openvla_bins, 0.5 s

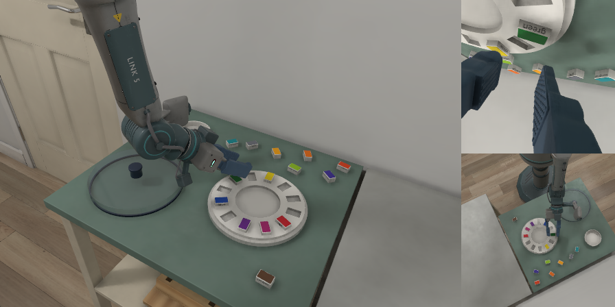R 7 15 789, 62 21 76, -59 -50 63, 36. Base. Camera 1336, 4 -80 -60

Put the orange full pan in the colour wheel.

129 128 130 127 128 128 101 165 114 128
